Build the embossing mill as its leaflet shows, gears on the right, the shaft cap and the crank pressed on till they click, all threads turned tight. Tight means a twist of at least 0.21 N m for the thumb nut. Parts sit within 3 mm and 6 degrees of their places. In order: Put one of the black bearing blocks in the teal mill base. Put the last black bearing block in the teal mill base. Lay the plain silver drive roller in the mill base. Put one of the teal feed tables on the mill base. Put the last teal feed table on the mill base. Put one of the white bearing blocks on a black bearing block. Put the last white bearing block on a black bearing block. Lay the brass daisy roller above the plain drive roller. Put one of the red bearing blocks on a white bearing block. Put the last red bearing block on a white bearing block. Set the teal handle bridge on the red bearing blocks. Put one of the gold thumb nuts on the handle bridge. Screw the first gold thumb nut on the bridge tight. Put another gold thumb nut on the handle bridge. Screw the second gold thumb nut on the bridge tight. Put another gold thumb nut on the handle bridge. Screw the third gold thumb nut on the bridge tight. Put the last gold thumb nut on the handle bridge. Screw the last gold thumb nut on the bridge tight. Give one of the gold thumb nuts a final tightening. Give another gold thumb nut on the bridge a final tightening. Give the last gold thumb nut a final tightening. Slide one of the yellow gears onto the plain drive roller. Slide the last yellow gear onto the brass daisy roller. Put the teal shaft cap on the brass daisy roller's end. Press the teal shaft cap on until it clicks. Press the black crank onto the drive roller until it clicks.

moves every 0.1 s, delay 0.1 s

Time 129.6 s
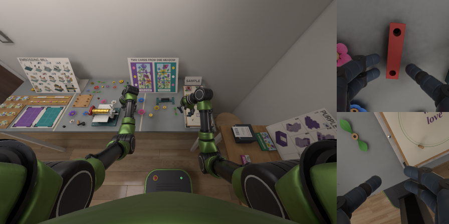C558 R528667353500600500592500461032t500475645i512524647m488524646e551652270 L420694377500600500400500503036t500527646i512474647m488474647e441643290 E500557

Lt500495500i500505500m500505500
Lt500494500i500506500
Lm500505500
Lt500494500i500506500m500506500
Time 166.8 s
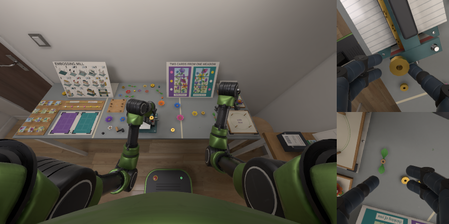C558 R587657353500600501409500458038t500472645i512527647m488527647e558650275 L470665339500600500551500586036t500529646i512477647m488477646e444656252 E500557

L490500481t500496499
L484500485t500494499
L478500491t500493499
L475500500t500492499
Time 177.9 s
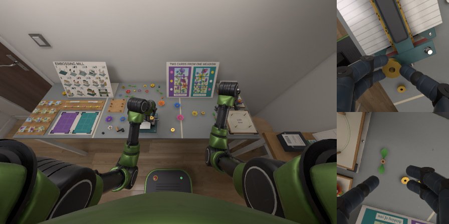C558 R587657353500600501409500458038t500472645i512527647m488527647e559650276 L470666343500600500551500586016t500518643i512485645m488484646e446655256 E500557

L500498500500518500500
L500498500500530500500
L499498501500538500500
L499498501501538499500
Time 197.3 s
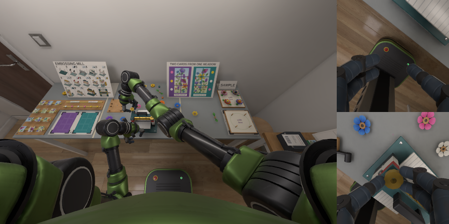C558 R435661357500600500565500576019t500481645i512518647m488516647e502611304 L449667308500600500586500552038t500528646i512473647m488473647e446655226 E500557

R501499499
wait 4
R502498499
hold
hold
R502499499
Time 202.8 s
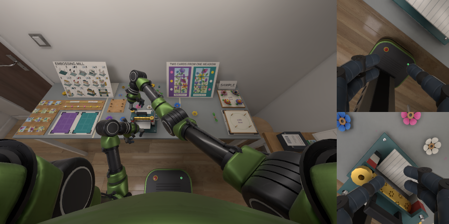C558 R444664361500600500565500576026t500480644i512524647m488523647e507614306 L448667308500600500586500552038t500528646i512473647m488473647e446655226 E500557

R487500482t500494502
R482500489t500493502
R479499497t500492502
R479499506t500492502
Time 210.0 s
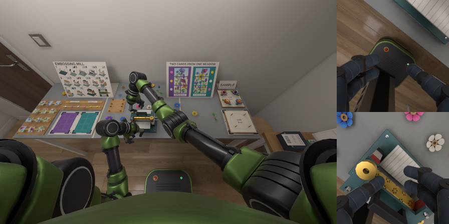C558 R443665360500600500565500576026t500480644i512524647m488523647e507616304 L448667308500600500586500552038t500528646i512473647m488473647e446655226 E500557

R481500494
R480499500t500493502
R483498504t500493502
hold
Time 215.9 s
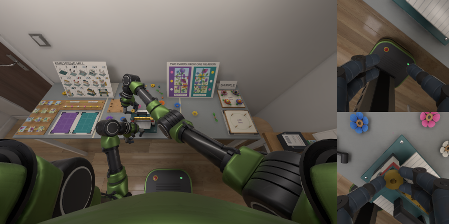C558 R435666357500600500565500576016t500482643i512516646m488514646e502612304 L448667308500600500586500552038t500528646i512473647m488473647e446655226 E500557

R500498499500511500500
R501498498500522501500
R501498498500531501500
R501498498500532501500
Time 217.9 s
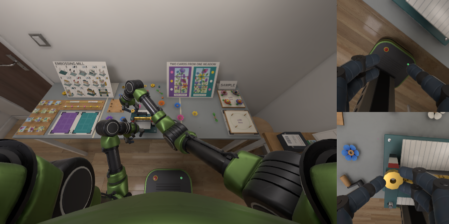C558 R435666357500600500599500516016t500482643i512516646m488514646e508626295 L449667308500600500586500552038t500528646i512473647m488473647e446655226 E500557

Rt500499500i500501500m500501500
R500498500500498500500t500498500i500502500m500502500
R500499499500489500500t500497500i500503500m500502500
R501499499500478500500m500502500
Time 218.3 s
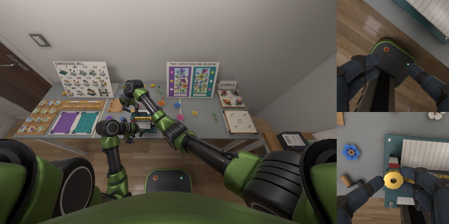C558 R435665357500600500598500522023t500479644i512520647m488517646e508625296 L448667308500600500586500552038t500528646i512473647m488473647e446655226 E500557

R501499499500464500500
R502500499500455500500t500501499m500501499
R501499499500454500500t500502500m500500499
R501499499500461500500t500501502i500496500m500501500
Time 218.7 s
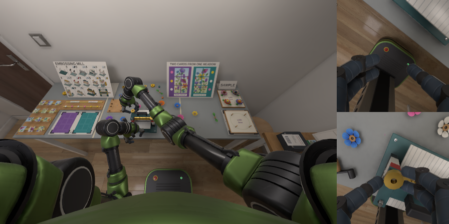C558 R435666357500600501580499559024t500479643i512520647m488518646e505618301 L448667308500600500586500552038t500528646i512473647m488473647e446655226 E500557

R501498499499474500500t500501502i500495500m500501501
Rt500496501
Rt500504499i500496499m500497499
R502499498500499500500t500514494i500489495m500489496
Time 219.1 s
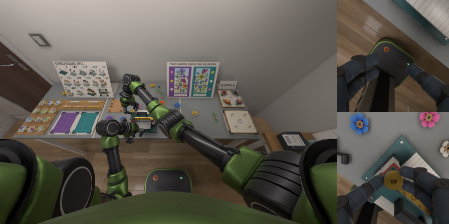C558 R435666357500600500565500576024t500478645i512518647m488519647e502612304 L449667308500600500586500552038t500528646i512473647m488473647e446655226 E500557

Rt500521491i500485493m500484494
Rt500515494i500487495m500490496
Rt500516493i500485494m500488495
R501498499500502500500t500519492i500482493m500486495
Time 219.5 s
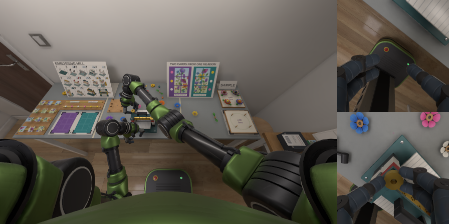C558 R435666357500600500565500576018t500482644i512517646m488516645e502612304 L449667308500600500586500552038t500528646i512473647m488473647e446655226 E500557

R501498498500511500500
R501498498500522500500
R501498498500530501500
R501498498500532501500t500521491i500481492m500484494
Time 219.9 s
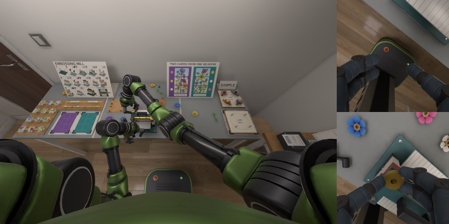C558 R435666357501600500578499563017t500482644i512517646m488515645e504616301 L449667308500600500586500552038t500528646i512473647m488473647e446655226 E500557

R501498498500524501500t500524489i500478491m500482493
R501498498500514501500t500527487i500476489m500480491
Rt500528485i500475488m500479490
Rt500527486
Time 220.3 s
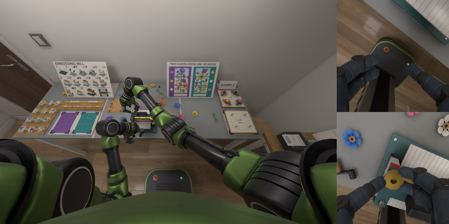C558 R435666357500600500589500545016t500482643i512517646m488515645e506621299 L449667308500600500586500552038t500528646i512473647m488473647e446655226 E500557

hold
hold
R501498498500508500500
R501498497500517500500
R501498497500523500500
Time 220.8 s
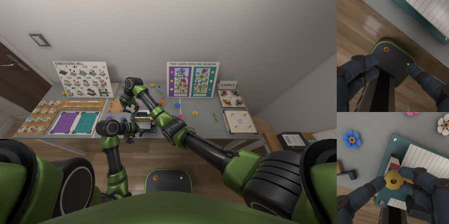C558 R435666357500600500591500541016t500482643i512517646m488515645e507622298 L449667308500600500586500552038t500528646i512473647m488473647e446655226 E500557

R501498497500524500500
R501498497500518500500
hold
hold
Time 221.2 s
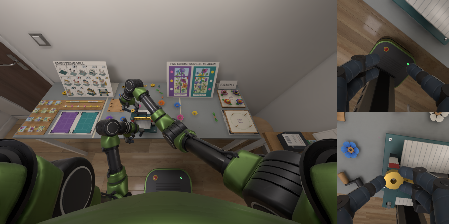C558 R435666357500600500598500518016t500482643i512517646m488515645e508626295 L449667308500600500586500552038t500528646i512473647m488473647e446655225 E500557

hold
hold
R501498498t500521490i500480492m500484493
R501497499t500507497i500493498m500494498
R501497500t500499500i500501500m500501500
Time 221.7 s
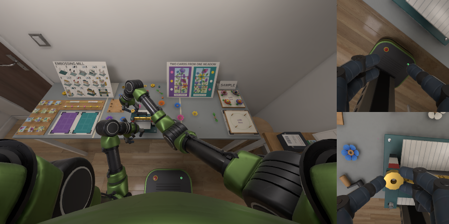C558 R435666357501600500599499516017t500482644i512517646m488515645e508626295 L449667308500600500586500552038t500528646i512473647m488473647e446655226 E500557

R501497499500498501500t500498500i500502500m500502500
R501498499500490501500t500498500i500503500m500503500
R501499499500478500500
R501500499500464500500
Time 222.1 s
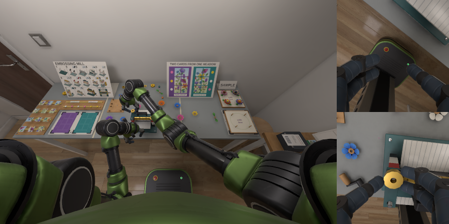C558 R435665357500600500597500526023t500479644i512520646m488518645e507624297 L448667308500600500586500552038t500528646i512473647m488473647e446655226 E500557

R501500499500454500500
R501499499500454500500t500499501i500502500m500503501
R501498499500461500500t500500502i500496500m500498501
R501498498500475500500t500501501m500502501
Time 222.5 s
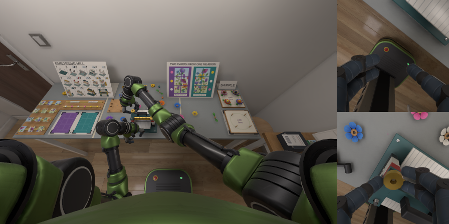C558 R435666357500600500573499568025t500478645i512521646m488520646e503615302 L448667308500600500586500552038t500528646i512473647m488473647e446655226 E500557

Rt500503501
Rt500504500i500499500
Rt500502500i500501500
Rt500510496i500491497m500491497
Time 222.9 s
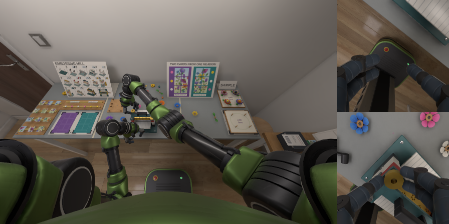C558 R435665357500600500565500576023t500480646i512519647m488520647e502612304 L449667308500600500586500552038t500528646i512473647m488473647e446655226 E500557

Rt500520491i500482493m500482494
Rt500527486i500475489m500477491
Rt500523489i500478491m500482493
Rt500520491i500480492m500485495
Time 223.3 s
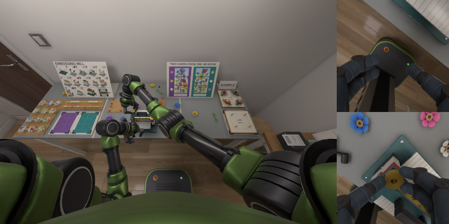C558 R435666357500600500565499576017t500482644i512517646m488516645e502612304 L449667308500600500586500552038t500528646i512473647m488473647e446655226 E500557

R501498499500501501500
R501498499500511501500
R501498499500522501500
R501498499500531500500
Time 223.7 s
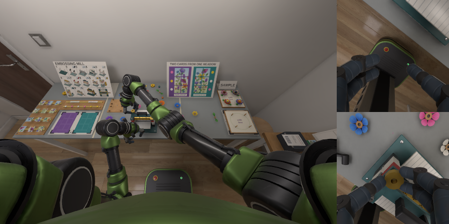C558 R435666357500600500575500566017t500482644i512517646m488516646e503615302 L449667308500600500586500552038t500528646i512473647m488473647e446655226 E500557

R501498498500532500500
R501498498500524501500
R502498498500513501500t500523489i500478491m500483493
Rt500526487i500476489m500481491
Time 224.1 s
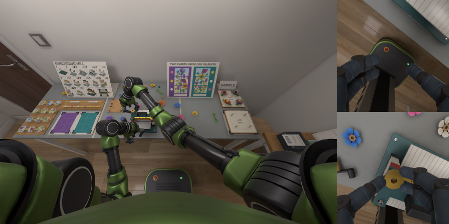C558 R435666357500600500589500545017t500482644i512517646m488515646e506621299 L449667308500600500586500552038t500528646i512473647m488473647e446655226 E500557

Rt500528485i500473488m500479490
Ri500474488
Rm500480491
R501498498500504500500
R501498498500512500500
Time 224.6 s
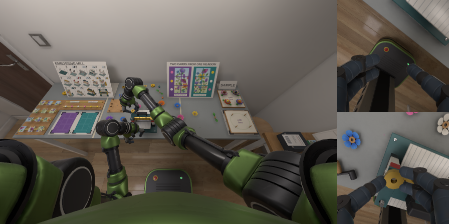C558 R435666357500600500590500544016t500483644i512517646m488515645e507622298 L449667308500600500586500552038t500528646i512473647m488473647e446655226 E500557

R501498498500519500500
R501498498500524500500
R501498498500521501500
R501498497500514501500
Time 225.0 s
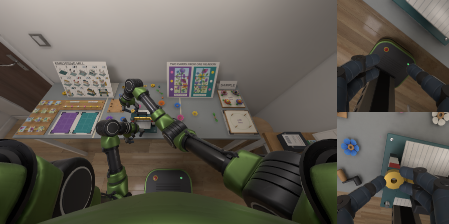C558 R435666357500600500598500522016t500483644i512517646m488515645e508625296 L449667308500600500586500552038t500528646i512473647m488473647e446655226 E500557

hold
hold
hold
hold
R501498499t500515494i500486495m500489496
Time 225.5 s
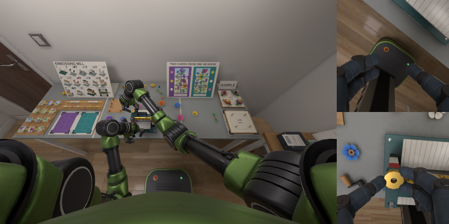C558 R435666357500600500599500516017t500482644i512517646m488515645e508626295 L449667308500600500586500552038t500528646i512473647m488473647e446655226 E500557

R501498500t500499500i500499500m500499500
Rt500498500i500501500m500501500
R501498500500498500500t500498500i500503500m500503500
R501499500500489500500t500498500i500503500m500503500
R501499500500478500500
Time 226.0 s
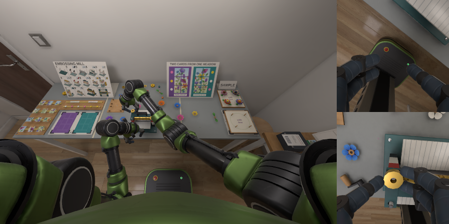C558 R435665357500600500598500517022t500479645i512520647m488517646e508625296 L448667308500600500586500552038t500528646i512473647m488473647e446655226 E500557

R501500499500464500500i500502500m500502500
R501500499500455500500t500499500i500502500m500503500
R501499498500454500500t500498501i500502500m500504501
R501498498500461500500t500502501i500495500m500497501
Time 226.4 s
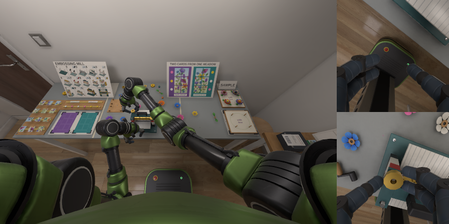C558 R435666357500600500584499554026t500478645i512522647m488520646e504617301 L448667308500600500586500552038t500528646i512473647m488473647e446655226 E500557

R501498498500474500500t500503501i500495500m500496501
Rt500505500i500495500m500495500
Rt500505500i500495500m500495500
Rt500507497i500495498m500495498
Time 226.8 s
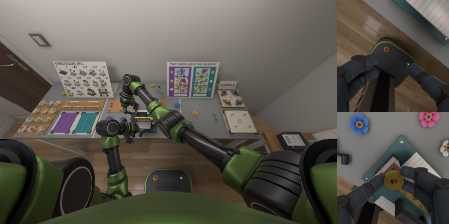C558 R435666357500600501565500576022t500479646i512519647m488518647e502612304 L449667308500600500586500552038t500528646i512473647m488473647e446655226 E500557

Rt500518492i500486494m500486494
Rt500528486i500478490m500478490
Rt500522490i500483493m500483493
R501498499500502500500t500518492i500485494m500485494
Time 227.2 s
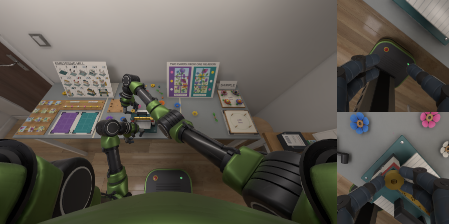C558 R435666357500600500565499576018t500482645i512517646m488516646e502612304 L449667308500600500586500552038t500528646i512473647m488473647e446655226 E500557

R502498499500511500500
R502498499500522501500
R502498498500531501500
R502498498500532501500t500521491i500484494m500484494
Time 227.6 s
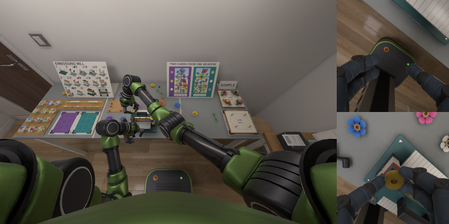C558 R435666357500600500578500563018t500482645i512517646m488516646e505617301 L449667308500600500586500552038t500528646i512473647m488473647e446655226 E500557

R502498498500524500500t500523489i500481492m500481492
Rt500526487i500479491m500480491
Rt500527486i500478490m500479491
Rm500480491
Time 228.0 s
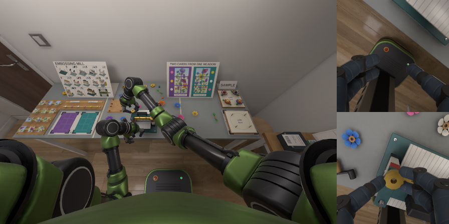C558 R435666357500600500589500545017t500482644i512517646m488515646e506621299 L449667308500600500586500552038t500528646i512473647m488473647e446655226 E500557

hold
Rt500526487
R501498498500505501500
R501498498500513501500
R501498498500520500500
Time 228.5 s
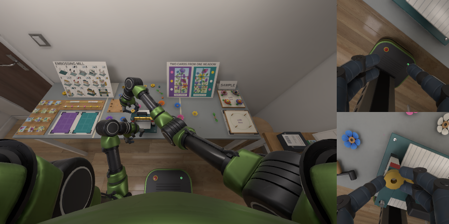C558 R435666357500600500591500540017t500482644i512517646m488515646e507622298 L449667308500600500586500552038t500528646i512473647m488473647e446655226 E500557

R501498498500524500500
R501498498500521500500
hold
hold
